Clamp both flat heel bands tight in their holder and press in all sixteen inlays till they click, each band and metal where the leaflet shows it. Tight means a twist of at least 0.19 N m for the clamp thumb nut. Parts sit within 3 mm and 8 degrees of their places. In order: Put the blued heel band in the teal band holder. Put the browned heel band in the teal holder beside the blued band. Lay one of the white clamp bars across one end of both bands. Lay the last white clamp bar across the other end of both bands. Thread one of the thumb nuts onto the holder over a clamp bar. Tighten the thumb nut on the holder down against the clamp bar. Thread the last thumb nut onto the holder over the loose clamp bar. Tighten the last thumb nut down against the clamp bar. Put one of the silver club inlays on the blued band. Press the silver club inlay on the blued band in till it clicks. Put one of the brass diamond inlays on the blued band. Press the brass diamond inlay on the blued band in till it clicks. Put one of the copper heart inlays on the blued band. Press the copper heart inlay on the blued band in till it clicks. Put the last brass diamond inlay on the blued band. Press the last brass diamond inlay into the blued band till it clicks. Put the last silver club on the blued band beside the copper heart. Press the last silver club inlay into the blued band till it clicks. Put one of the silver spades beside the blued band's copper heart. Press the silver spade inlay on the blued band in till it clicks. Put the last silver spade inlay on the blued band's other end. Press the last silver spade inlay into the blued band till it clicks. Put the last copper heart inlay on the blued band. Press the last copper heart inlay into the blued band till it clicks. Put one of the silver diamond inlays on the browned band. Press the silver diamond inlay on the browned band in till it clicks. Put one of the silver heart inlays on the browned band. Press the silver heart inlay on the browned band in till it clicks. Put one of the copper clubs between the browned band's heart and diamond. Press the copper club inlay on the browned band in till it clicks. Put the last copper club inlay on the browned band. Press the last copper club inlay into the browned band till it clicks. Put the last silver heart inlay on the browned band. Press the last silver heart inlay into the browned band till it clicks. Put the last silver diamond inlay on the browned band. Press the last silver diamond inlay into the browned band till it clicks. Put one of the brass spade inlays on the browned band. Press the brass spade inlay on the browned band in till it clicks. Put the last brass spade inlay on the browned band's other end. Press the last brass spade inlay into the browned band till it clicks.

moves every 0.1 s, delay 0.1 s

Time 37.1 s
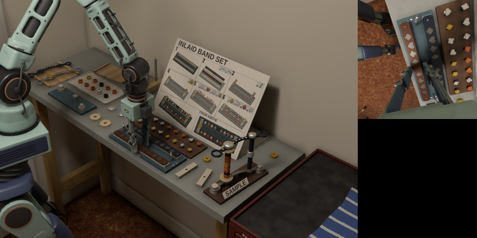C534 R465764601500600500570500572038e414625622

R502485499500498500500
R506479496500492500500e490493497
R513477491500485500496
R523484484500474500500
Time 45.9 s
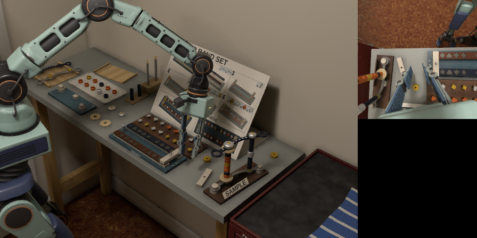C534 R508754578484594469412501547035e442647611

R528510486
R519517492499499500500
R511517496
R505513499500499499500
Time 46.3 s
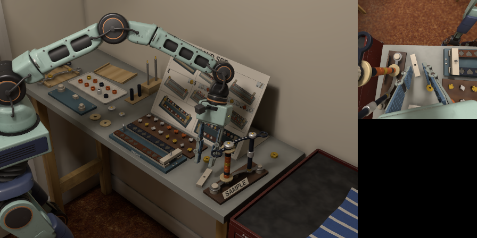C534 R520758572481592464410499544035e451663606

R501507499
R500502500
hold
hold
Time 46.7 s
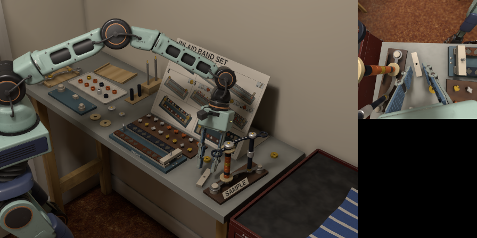C534 R521762572482592464410500544035e452665606

hold
R500502500
R501506500
R501510500
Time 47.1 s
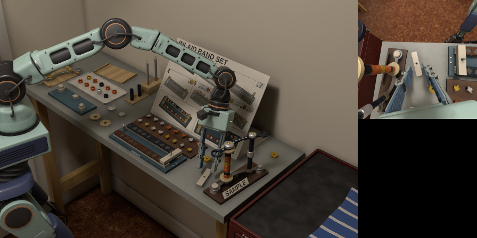C534 R521763572483592464410500544035e452665606

R501513499
R500511499
R500508500
hold
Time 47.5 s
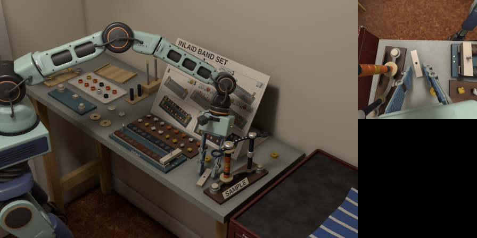C534 R522767572482592464410500544035e453668606

hold
R500500500500500500478
hold
hold
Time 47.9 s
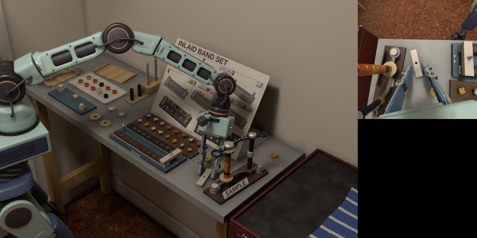C534 R522768572483592464410500544029e454668606

hold
hold
hold
R500500500500500500493
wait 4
R499490501
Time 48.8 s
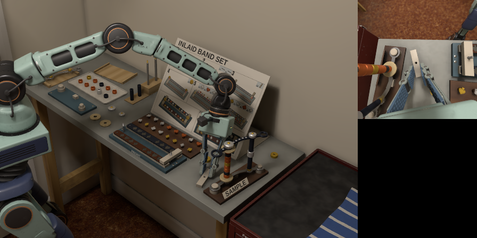C534 R522768572482592464410500544019e454668606

R498480502
R494469505e491480508
R488464510
R477471521
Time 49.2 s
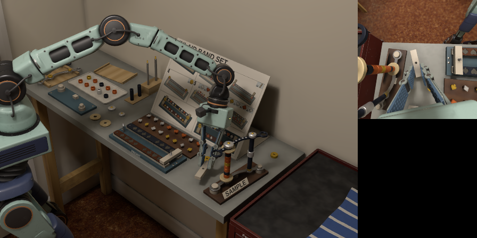C534 R520758574483592464410500544019e451663607

R468485528
R463493533
R461495536
R460497536500502501500
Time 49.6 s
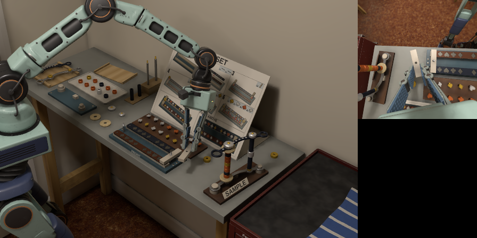C534 R505751586483592464410501543019e440648616

R460500536500504501500
R461501536500505501500
R461501536500505501500e476487517
R460501536501505501500e476488516
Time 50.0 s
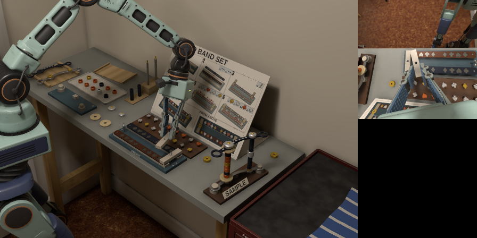C534 R487751602482592464412501548019e428638624

R461502536501506501500
R461502536500508501500
R460503536500509501500
R461503535500510501500
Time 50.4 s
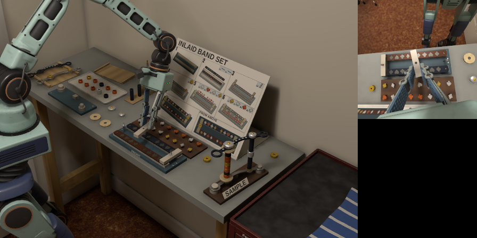C534 R469752618478592467418501557019e417633631

R463503533500511501500
R470504527500509501500
R479504519501506501500
R490503510
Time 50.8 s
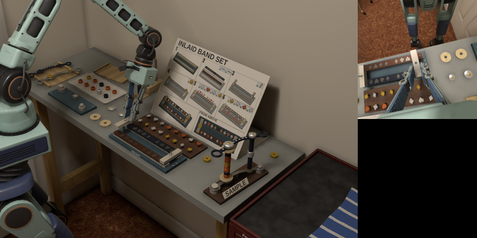C534 R454753630473591470426501567019e410631634

R496502504
hold
hold
hold
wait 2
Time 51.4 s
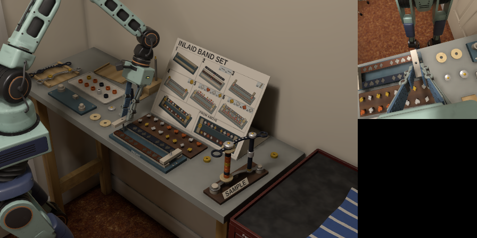C534 R452754632472591471427500569019e409631635

hold
R501501500499501500500
R501502500
R501502500
R501502500
R501504500
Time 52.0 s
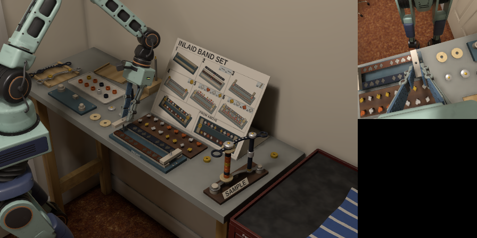C534 R453755632472591470428500569019e410631635

R501507500
R500508500e501505506
R500510500
R500511500
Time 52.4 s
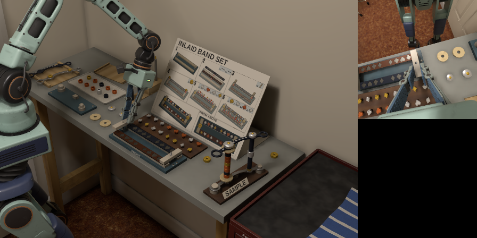C534 R453757632472591470428500569019e410633637

R500509500
R500506500
R500503500
hold
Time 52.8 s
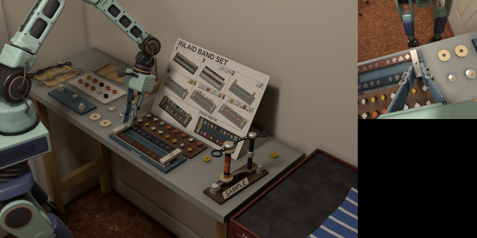C534 R453761632472591470428500569019e412635638

hold
R500500500
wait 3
R500500500500500500512
R500501500
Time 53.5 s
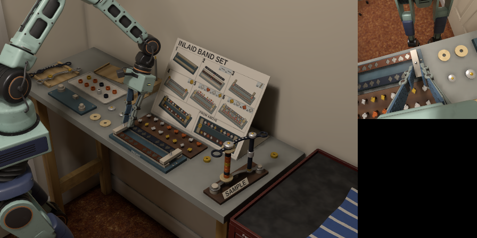C534 R453761632472591470428500569019e412635638

hold
R500501499
hold
hold
R501495500
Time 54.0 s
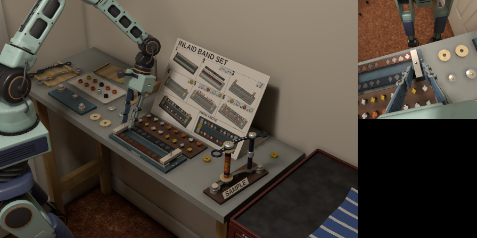C534 R453761632472591470428500569031e412635638

R501489500500499500500
R503485500502497500500
R507484499504493501506
R518489491508483502500
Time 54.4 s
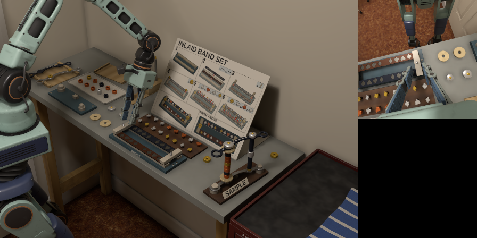C534 R454756632473592471425499567032e411633636

R528495481512473503500
R535498474514466503500
R538499471514462503500
R539499469514460502500
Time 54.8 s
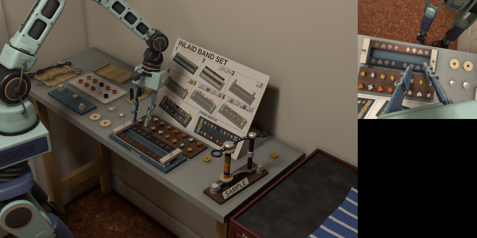C534 R467754623479595478405486527038e416629627

R538499469514461500500
R540499469512462499500
R541499471510464498500e517504472
R542500474508469498500
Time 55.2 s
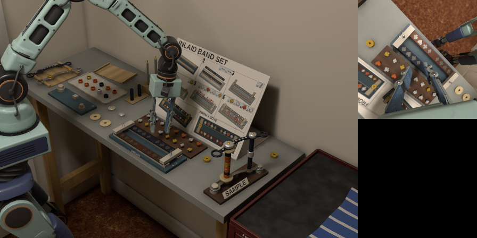C534 R485754610488599488407485468038e424628611

R543500476507474498500
R545500476506476497500
R544500477505477497500
R542501478504478497500
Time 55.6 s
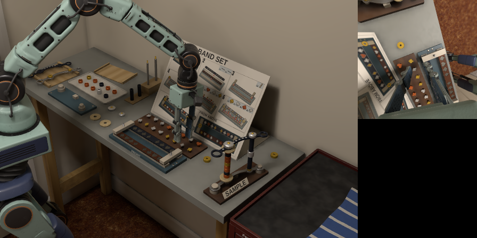C534 R504754600494600495427492432038e434634600

R540503479504480496500
R531510484503484497500
R521517489502489497500
R511518495501494498500
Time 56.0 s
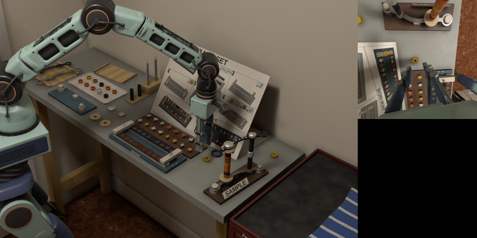C534 R520757592498600500448499414038e443643591

R504514498
R501508501500499499500
hold
hold
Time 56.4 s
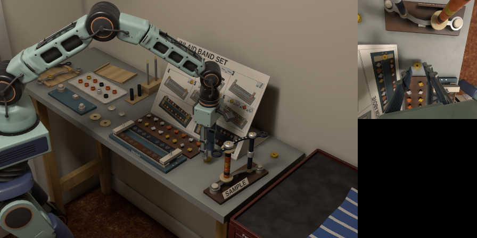C534 R522762591499600500452500412038e446648589

hold
hold
R500503500
R500506500
R500510500
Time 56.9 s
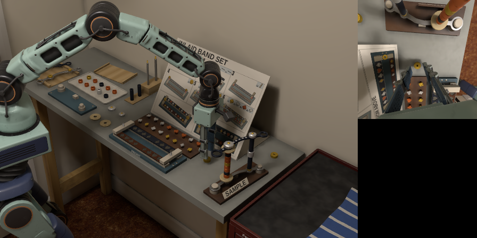C534 R522762591500600500452500412038e446647589

R500513500
R500512500500501500500
R500508500
hold
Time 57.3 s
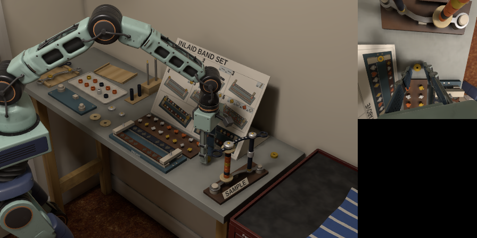C534 R522767591500600500451500413038e447650589

hold
R500500500500500500480
hold
hold
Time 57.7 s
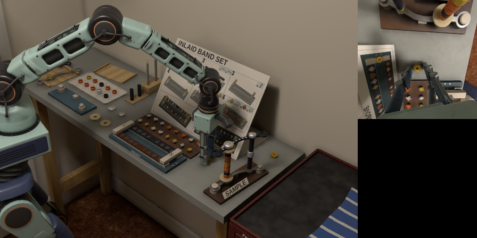C534 R522768591500600500451500413036e448650589

hold
hold
hold
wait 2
R499490500
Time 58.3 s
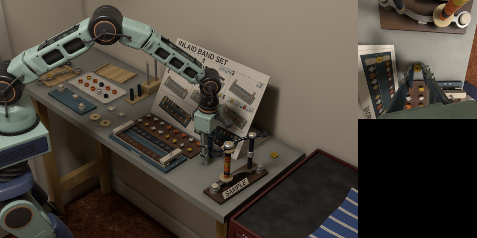C534 R522768591500600500451500413024e448650589

R498479501500499500500
R493467503500497500500e487479503
R486464507500494500500e482474504
R473474514500488500500e477470505
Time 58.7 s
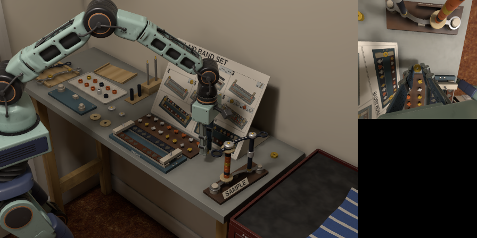C534 R520757592500600500454500411024e444645589

R460488521500482501500
R454496525500480501500
R452499525500479501500
R451501525500478501500e476478492
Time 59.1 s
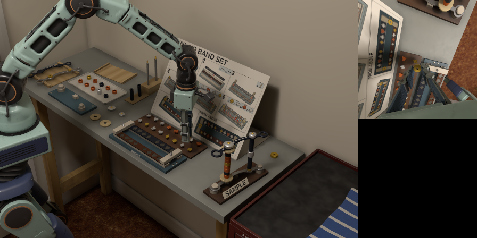C534 R502752601501600500479500402024e433631591

R451501526500478501500e477481487
R452500525500479501500e479484488
R451500526500479501500e481486488
R451500525500479501500e482488489
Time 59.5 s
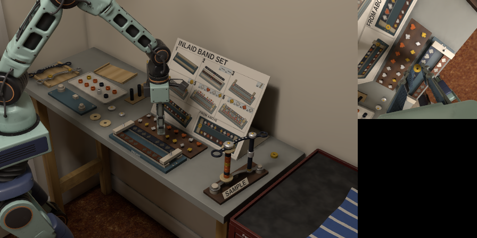C534 R480752612501600500513500401024e422622588

R451500525500478501500e483490492
R452500525500478501500e485491496
R454500524500480501500e488493497
R463502520501484501500
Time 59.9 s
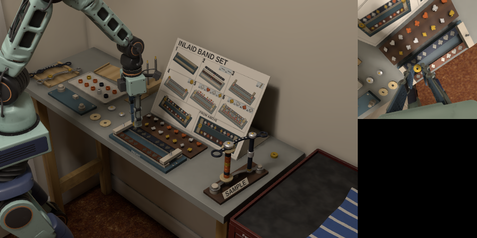C534 R458752623501600499544499410024e414617585

R474504514501489502500
R486504508500494502500
R495503503500498501500
hold
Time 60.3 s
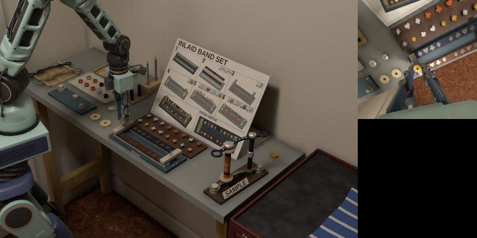C534 R448754628500600500557500418024e411615586

hold
hold
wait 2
R500501500
hold
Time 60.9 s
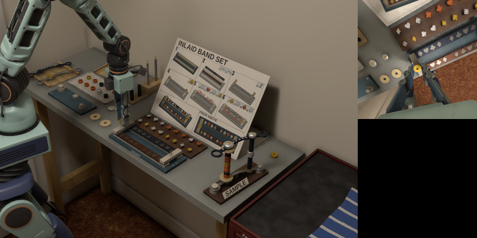C534 R448754628500600500557500418024e412616585

R501502501
R501502501
R501503500
R500504500
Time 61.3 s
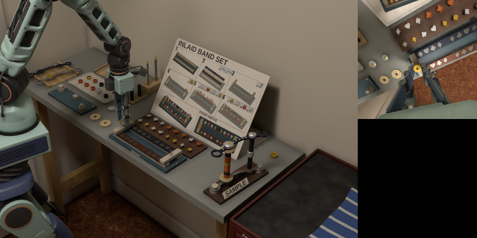C534 R449755628500600500557500418024e412616586

R500505500
R500505500
R500504500500500499500
R500502500
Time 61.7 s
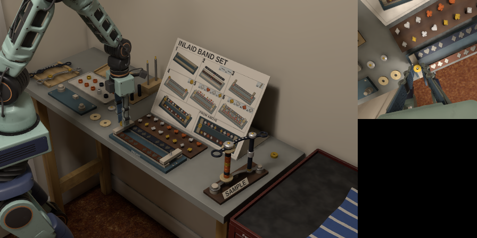C534 R449757628500600500557500418024e414617586

hold
hold
hold
R500501500500522500490
R500501500501545500500
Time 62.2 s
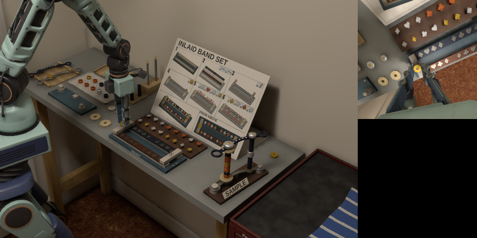C534 R449757628500600500557500418024e414617586

R500501500501554500500
R500501500500554500500
R500501501500554500500
R500501501501554500500
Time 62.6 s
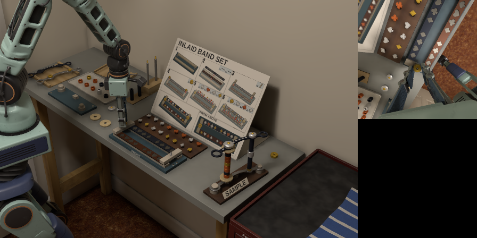C534 R449757628500600500486500401023e411616592

R500501501501554500500
R500501501501553500500
R500501501501554500500
R501501501500554500500
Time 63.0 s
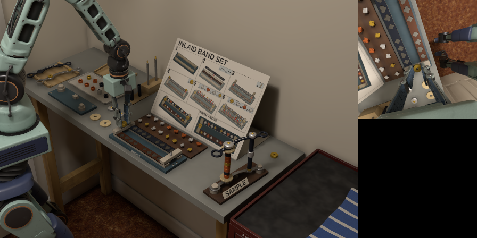C534 R449757628500600500418500443023e408615597

R501501501500554500500
R501500501501554500500
R501500501501554500500
R501500502501555500500
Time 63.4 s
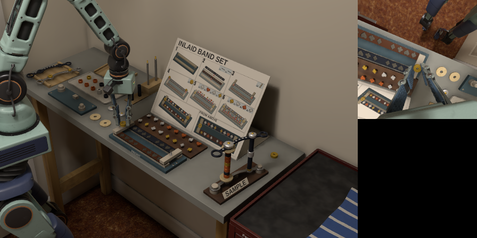C534 R449757628500600500402500521023e406614602

R501500502501555500500
R501500502501554500500
R501500501501554500500
R501500501501554500500
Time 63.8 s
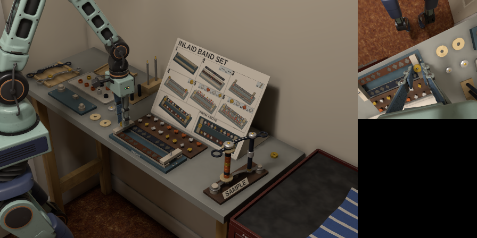C534 R448757628500600500450500586023e403614607

R501500501501554500500
R501500501501553500500
R501500501501554500500
R501500501501554500500
